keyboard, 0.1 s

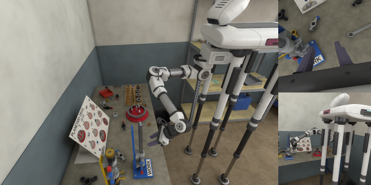R 47 695 563, -69 70 19, 27 0 96, 46. Base. Camera 845, -2 54 84, 100 3 0

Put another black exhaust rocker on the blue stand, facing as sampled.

> a7 f5 w15 e4
